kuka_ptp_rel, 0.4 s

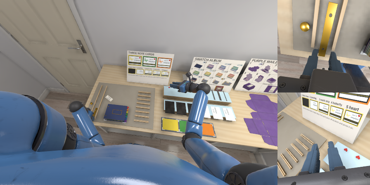R joints 11 17 92 49 -83 126, 630 -151 197, 46 67 -58, 78 -62 -10, 22. L joints 48 -8 111 0 -103 -45, 285 442 41, 0 0 -100, 5 -100 0, 28. Torso joints 730. Base. Head 11 57. Camera 98 14 843, 53 11 -84, 20 -98 0

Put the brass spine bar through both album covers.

R: PTP_REL {A1 0.03, A2 -0.03, A3 0.06, A4 0.03, A5 -0.03, A6 -0.01}
L: PTP_REL {A1 1.25, A2 -0.99, A3 1.00, A4 0.00, A5 0.00, A6 -1.25}
